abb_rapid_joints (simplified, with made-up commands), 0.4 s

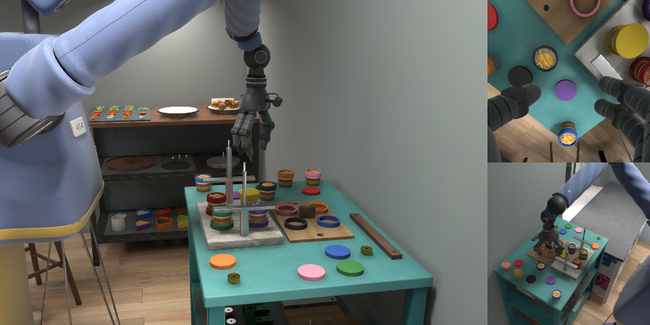R joints 125 8 -110 109 -66 29 -36, 618 126 174, -2 -3 -100, -67 -74 3, 66, tips 0 -45 172, 15 44 174, -15 44 174. Torso joints 614. Base. Camera 455 -1282 530, 9 96 -27, 100 -9 0
MoveAbsJ [124.6,7.5,-109.6,109.3,-66.1,28.9,-36.3], v10, fine, tool0;
g_MoveTo 66.2;
Set_thumb [0.0,-44.7,172.2];
Set_index [15.2,44.3,174.1];
Set_middle [-15.2,43.7,174.1];
Set_torso [614.4];
Set_base [0.0,0.0,0.0];

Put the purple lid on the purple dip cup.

MoveAbsJ [119.2,3.0,-110.1,110.7,-63.9,22.9,-32.2], v300, fine, tool0;
g_MoveTo 65.8;
Set_thumb [0.0,-45.1,171.8];
Set_index [15.2,43.9,174.0];
